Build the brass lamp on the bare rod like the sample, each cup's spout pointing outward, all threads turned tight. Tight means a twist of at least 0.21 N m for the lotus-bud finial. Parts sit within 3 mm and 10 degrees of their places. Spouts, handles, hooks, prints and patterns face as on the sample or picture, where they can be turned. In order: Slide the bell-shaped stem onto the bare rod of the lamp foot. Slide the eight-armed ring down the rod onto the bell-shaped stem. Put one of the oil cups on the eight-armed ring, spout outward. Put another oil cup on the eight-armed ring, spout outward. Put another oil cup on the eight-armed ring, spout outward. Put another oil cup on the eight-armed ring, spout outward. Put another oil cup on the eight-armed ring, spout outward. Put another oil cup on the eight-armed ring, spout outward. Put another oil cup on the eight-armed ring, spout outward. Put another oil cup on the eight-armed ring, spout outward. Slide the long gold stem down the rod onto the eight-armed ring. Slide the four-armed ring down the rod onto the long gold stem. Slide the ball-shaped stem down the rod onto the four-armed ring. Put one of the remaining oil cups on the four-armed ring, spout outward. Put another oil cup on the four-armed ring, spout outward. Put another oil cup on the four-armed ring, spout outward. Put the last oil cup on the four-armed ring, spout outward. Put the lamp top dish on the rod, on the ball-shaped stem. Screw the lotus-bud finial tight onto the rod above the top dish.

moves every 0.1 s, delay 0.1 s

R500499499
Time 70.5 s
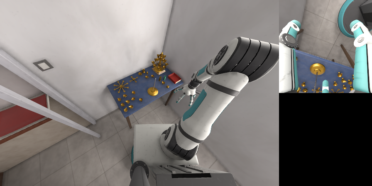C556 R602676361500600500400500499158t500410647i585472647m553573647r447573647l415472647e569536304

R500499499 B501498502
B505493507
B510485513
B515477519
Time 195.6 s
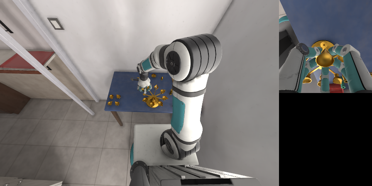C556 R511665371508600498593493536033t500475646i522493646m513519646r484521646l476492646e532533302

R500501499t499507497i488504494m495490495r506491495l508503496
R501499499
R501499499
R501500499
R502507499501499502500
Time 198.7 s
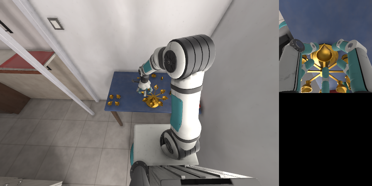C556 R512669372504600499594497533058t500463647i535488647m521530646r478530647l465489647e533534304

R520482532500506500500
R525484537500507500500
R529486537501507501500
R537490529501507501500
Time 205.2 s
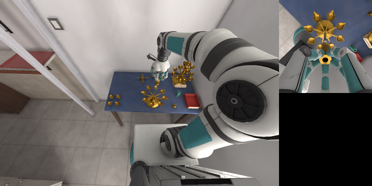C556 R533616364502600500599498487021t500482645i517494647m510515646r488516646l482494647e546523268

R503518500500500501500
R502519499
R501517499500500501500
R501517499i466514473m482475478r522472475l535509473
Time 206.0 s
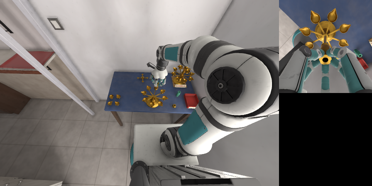C556 R534636364500600499599500487022t500482645i517494647m511515646r488516646l482494647e545524278

R501541499501500500500
R501539499
R501532499
R501524499
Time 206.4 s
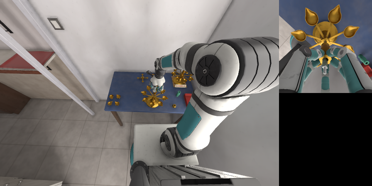C556 R534654364500600500599500487022t500482645i517494647m510515646r488516646l482494647e543526288

R501516499
R501510499
Ri466515472
hold
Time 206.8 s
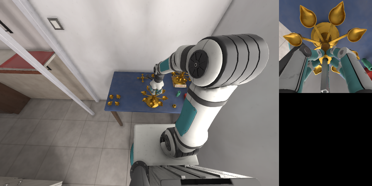C556 R534661364500600500599500487022t500482645i517494647m510515646r488516646l482494647e543527292

R501498499
hold
R501499500t500517490i473512481m486480485r518478483l528507481
Rt500506497i490505495m495493496r507492495l510503495
Rt500499500i501500500m501500500r500500501l500500501
Rr500500499l499500500
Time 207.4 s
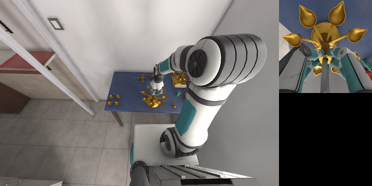C556 R534661364500600500599500487025t500480646i518493648m511516647r487518647l480494648e543527292

Rt500500499m500500499r500500499
Rt500500499i500500499m500500499r500500499l500500499
Rt500498499i502499499m501502499r499502499l498499499
Rt500492500i508498499m504506500r497505500l494497499
Rt500492501i509498500m505506501r496506500l493497499
Rt500495501i506499500r498504500l495498500
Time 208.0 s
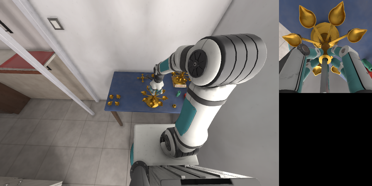C556 R534661364500600500599500487034t500475645i523492646m514520646r485521646l476492646e543527292

Rr500501500l498500500
hold
Rl501500500
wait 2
R501492499t500496500i504498500m502503500r497503500l496499500
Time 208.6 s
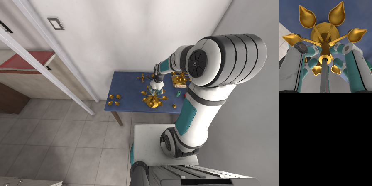C556 R534661364500600500599500487041t500472646i527492647m517523647r484523646l473491646e543527292

R501484499t500492500i507497500m504506500r495506500l493498500
R501476499t500490500i510497500m506508500r494508500l490497500
R501469500500499501500t500491500i509497500m506508500r494508500l491497500
R500460502
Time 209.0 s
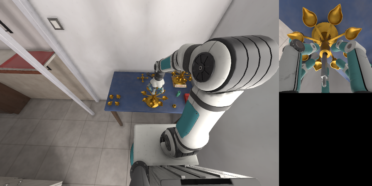C556 R534652364500600500599500488060t500462646i536488647m522530647r478530646l465488646e544525285

R499454505500499501500r498503500
R497454511500498501500
R496461517
R495475523499499501500
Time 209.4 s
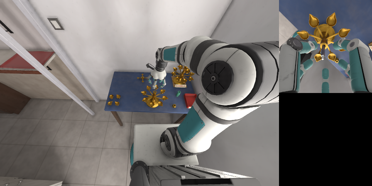C556 R532633370499600501599501490066t500459646i539487647m524533647r476533646l462487646e544524279

R494490528499499501500
R492505534500498500500
R489515539500498501500
R489522540
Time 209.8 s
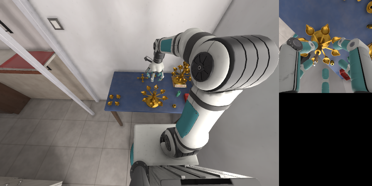C556 R528633384498600499600502492066t500459646i539487647m524533647r476533646l461487646e542528293

R490527540501499501500
R490530538501498501500
R490531537501498501500
R490532536501498501500
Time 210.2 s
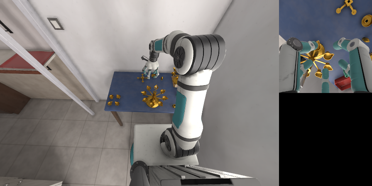C556 R523646402497600499600503495066t500459646i539487647m524533647r476533646l461487646e539538312

R491534536501498501500
R491535535
R491534535501499502500
R491534535501498502500
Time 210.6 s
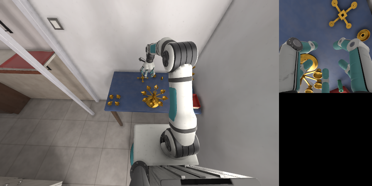C556 R518662418495600499600505497066t500459646i539487647m524533647r476533646l461487646e536553329

R492534535501498501500
R491534535502498501500
R491534534
R492532531501499501500
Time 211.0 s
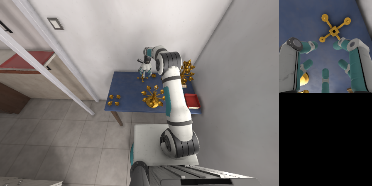C556 R514678433494600499600506500066t500459646i539487647m524533647r476533646l461487646e533573342

R493528526501498501500
R495522517
R497515508
R499507502501500501500
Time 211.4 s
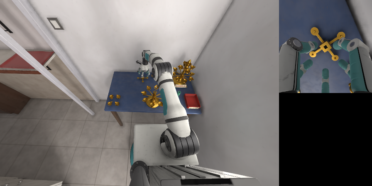C556 R512688442493600499600507501066t500459646i539487647m524533647r476533646l461487646e532590347

hold
hold
hold
R501506499t500501500i498501500m499498500r501499500l501500500
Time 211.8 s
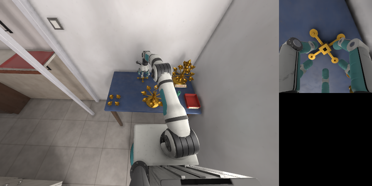C556 R511689442493600500600507502066t500459646i539487647m524533647r476533646l461487646e532590348

R500513499t500504500i495502500m497496500r503496500l504501500
R499518499m497496500
R498519499t500504500i495502500m497496500r503496500l504502500
R499516499t500504500i495501500m497496500r503496500l504502500
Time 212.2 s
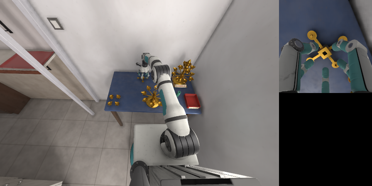C556 R511696442493600500600507502057t500463646i534489647m521529647r479530646l465489646e532595349

R500511499t500504500i495501500m497496500l504501500
R501505499t500504500i495501500m497496500r503496500l504501500
Rt500504500i495502500m497496500r503496500l504501500
R501499499t500504500i495502500m497496500l504501500
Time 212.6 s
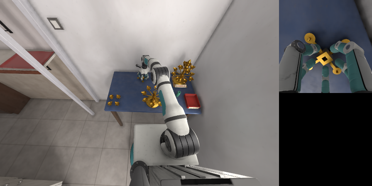C556 R510700442493600500600507502046t500468646i528490647m518525647r482525646l470490646e531598349

Rt500504500i495502500m497496500r503496500l504501500
Rt500504500i495502500m497496500r503496500l504502500
Rt500504500i495502500m497496500r503496500l504502500
Rt500504500i495502500m497495500r503496500l505502500
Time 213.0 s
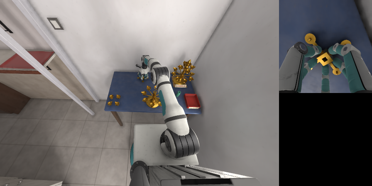C556 R510700442493600500600507502036t500473646i523492647m515521647r485521647l474491647e531598349

Rt500504500i494503499m500499499r500499500l505502500
Rt500504500i494503499m500500499r499500500l505502500
Rt500504500i494504499r500500499l506503499
Rt500504500i496503499l501501499
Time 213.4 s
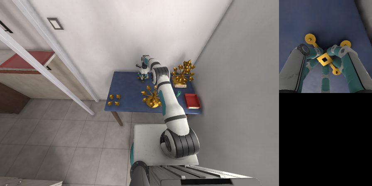C556 R510700442493600500600507502033t500479646i519493648m515521647r485521647l477492648e531598349

Rt500504500i499501499l501501499
Rt500502500r500499500
Rt500507496i486505492m492488494r507489494l515505493
R501498499t500515491i474509484m485479486r515479487l526508485
R501492499t500521486i467511476m481472478r519473479l533511477
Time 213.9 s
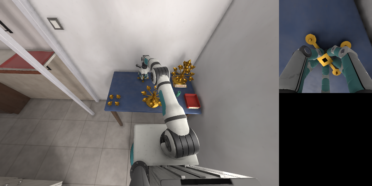C556 R510700442493600500600507502029t500481646i518494647m514521647r486520646l478492647e531598349

R501483498m482473480r516475482l533512477
R502474493500502500500i469511477m483474480l532513477
R504467488500503500500l532512478
R507461479500503500500
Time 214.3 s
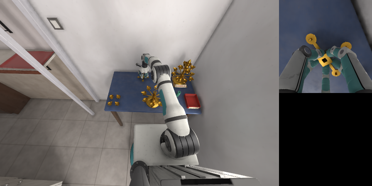C556 R511692440493600500600507500027t500482645i516494646m513520646r487519645l479492647e532587347

R510459471500503500500
R511460465500503500500
R512462462499504500500
R512465461499504500500m484473481l532513478
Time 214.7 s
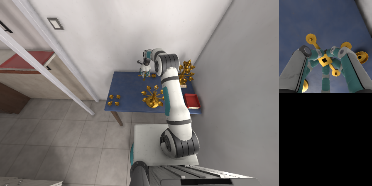C556 R515676427493600501600507495027t500482645i516494646m513520646r487519645l479492647e535563336

R513466460499504500500
R513467460499504500500
R513467459500503500500
R513467459500503500500i470511478r515475482
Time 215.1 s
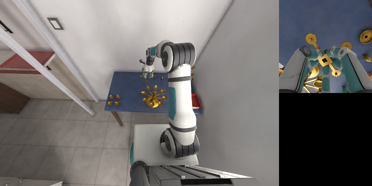C556 R520661410493600501599507489027t500482645i516494646m513520646r487519645l479492647e538544320

R513466459499504500500
R513467460499504500500
R513467460499504500500
R513467460499504500500
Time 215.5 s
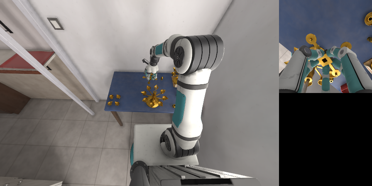C556 R525647393493600502598508483027t500482645i516494646m513520646r487519645l479492647e542532302

R513467460499504500500m485473481r514474482l531514477
R513467460499504500500
R513468461499503500500
R512475465499503500500
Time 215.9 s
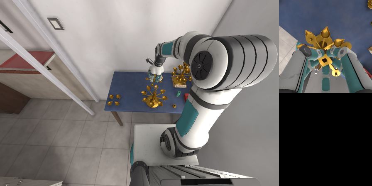C556 R530634375493600502597508477027t500482645i516494646m513520646r487519645l479492647e545524281

R510483472
R507494482499502500500
R504503490
R502504496
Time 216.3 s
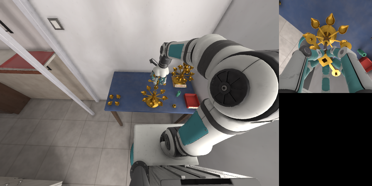C556 R534629365493600502596508474027t500482645i516494646m513520646r487519645l479492647e546523272

R501500499
hold
Ri470510478m486472481r513473482l531515477
R501500499
R501506499500499501500
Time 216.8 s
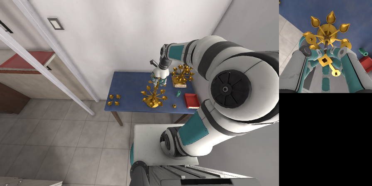C556 R534630364493600501596507474027t500482646i516494646m513519646r487519645l479492647e546523272

R501512499499497502500
R501514500
R501513500500499501500
R501511499
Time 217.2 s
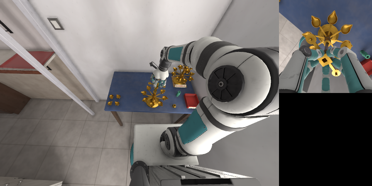C556 R534635364491600500597509477027t500482646i516494646m513519646r487519645l479492647e545524276

R501510498
R501511499
R501514499r512473482
R501520499
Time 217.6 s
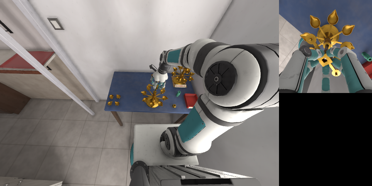C556 R534641364491600500597509477027t500482646i516494646m513519646r487519645l479492647e545524279

R501526499
R501526499
R501521499
R501515499
